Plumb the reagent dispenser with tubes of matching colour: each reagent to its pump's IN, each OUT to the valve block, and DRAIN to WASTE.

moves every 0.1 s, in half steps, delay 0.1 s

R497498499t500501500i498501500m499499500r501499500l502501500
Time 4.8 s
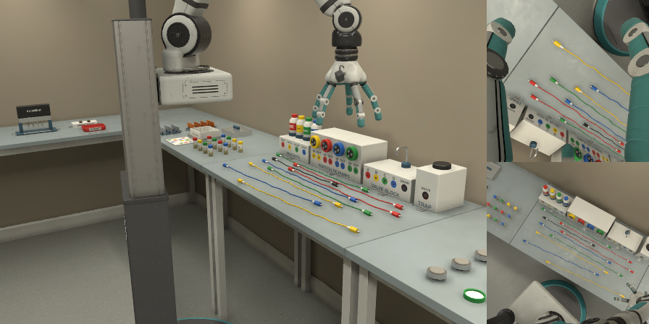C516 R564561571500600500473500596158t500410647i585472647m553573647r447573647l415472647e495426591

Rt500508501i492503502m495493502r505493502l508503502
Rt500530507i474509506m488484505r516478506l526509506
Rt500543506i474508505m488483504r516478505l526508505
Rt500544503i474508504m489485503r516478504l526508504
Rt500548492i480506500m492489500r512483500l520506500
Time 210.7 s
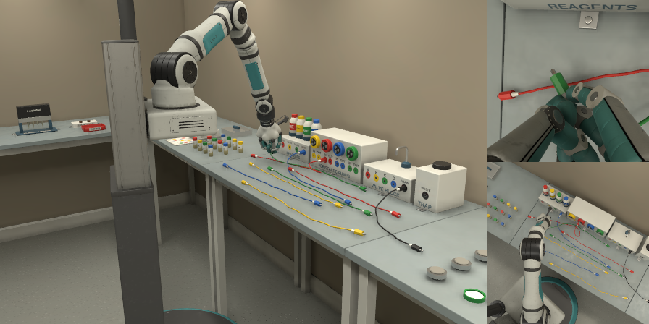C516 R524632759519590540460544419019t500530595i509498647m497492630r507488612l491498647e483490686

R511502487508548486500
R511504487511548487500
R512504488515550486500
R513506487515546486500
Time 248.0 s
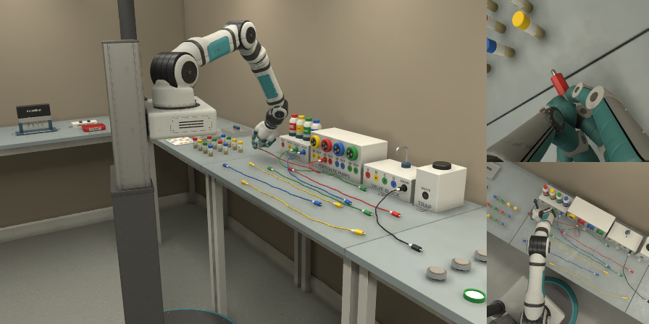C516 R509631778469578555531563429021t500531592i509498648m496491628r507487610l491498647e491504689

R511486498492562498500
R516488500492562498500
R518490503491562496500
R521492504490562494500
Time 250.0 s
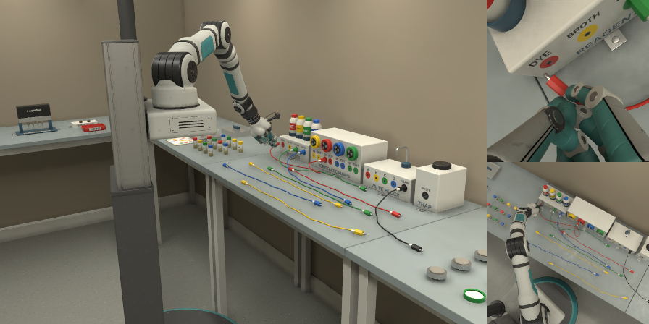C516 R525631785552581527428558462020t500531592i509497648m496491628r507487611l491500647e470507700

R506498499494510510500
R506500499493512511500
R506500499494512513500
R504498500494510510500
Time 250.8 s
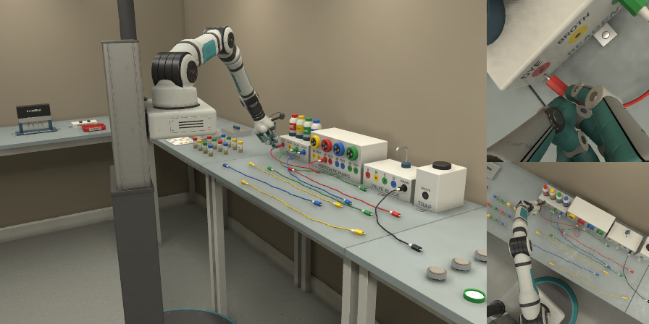C516 R527632785543589515417545468020t500531592i509497648m496491628r507487611l491500647e473512700

hold
hold
R499496498499502503500
R500494500496506505500
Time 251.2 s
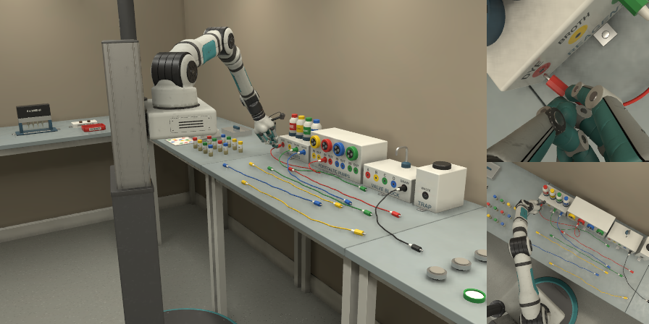C516 R527632785542590514416545468020t500531592i509497648m496491628r507487611l491500647e473512700

R501492502493510509500
R502490503493514511500
R505490504494514513500
R505492504495510512500
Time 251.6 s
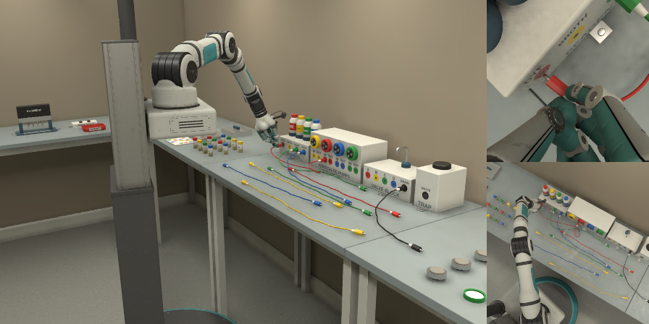C516 R528631786536593506411536474021t500531593i509496648m496491628r507487610l491500647e474517701

R505492504496508509500
R505492504497508507500
R505494504498504504500
R507494503
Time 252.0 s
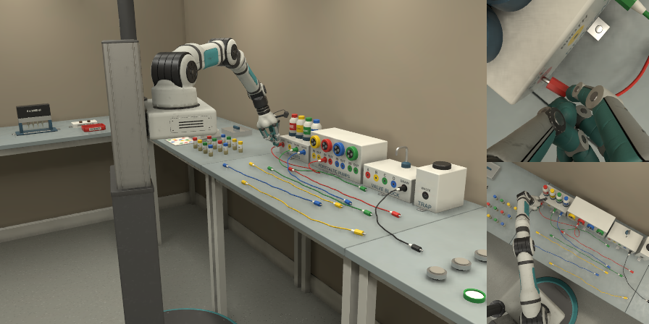C516 R529630787531595502408531477020t500531592i510498648m496491628r507487611l492501647e476523701

hold
R501498497t500497507
hold
Rt500497507
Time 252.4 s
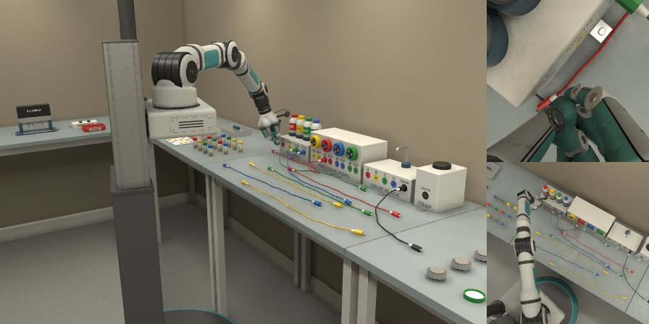C516 R530630788531595502408531477020t500530592i507498646m497491628r507487610l494500646e476524701

Rt500498508i504499501l497497501
hold
hold
Rt500497507i504499501l497498501
Rt500497506l496499500
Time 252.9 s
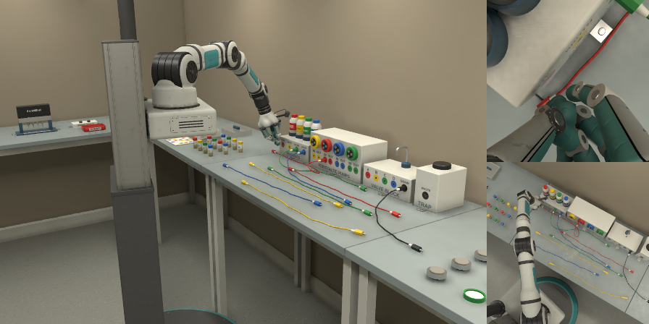C516 R529630788531595502408531477020t500531592i511497647m496491628r507487611l491497646e476524701

Ri503499500l496499500
Rt500497506i503499500l496499500
Ri503499500l496499500
Rt500497507i503499500
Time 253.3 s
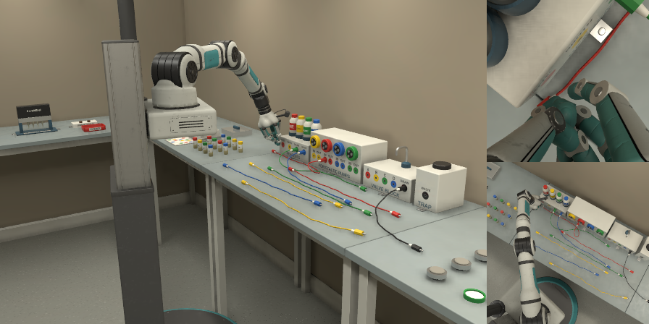C516 R529630788531595502408531477020t500530592i514496647m496491628r507487611l486496646e476524701

hold
Rt500498508i501500499
Rt500498508
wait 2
R497496495500500496500t500497506
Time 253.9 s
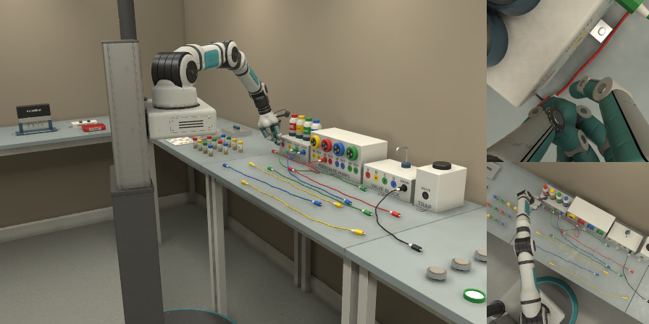C516 R529630788531595502408531477020t500531592i515495646m496491629r507487611l485495646e476524701

R494498494500498488500r504498493
R487500494500494481500
R483500491502490476500
R484502493506486471500
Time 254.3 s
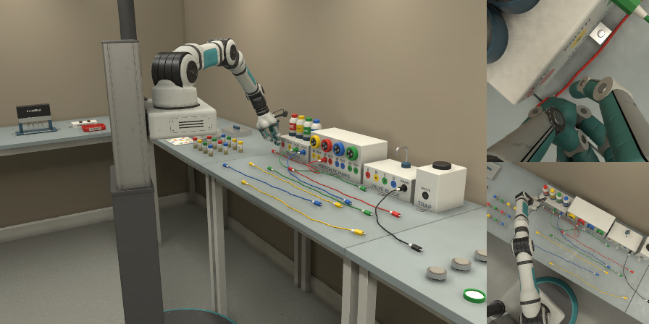C516 R528630787542590504413542474020t500530592i515495646m496491628r507487611l485495646e472519702

R488508495509482472500t500498507
R491514501512480477500t500498508
R496514505514478480500
R498514504515478486500
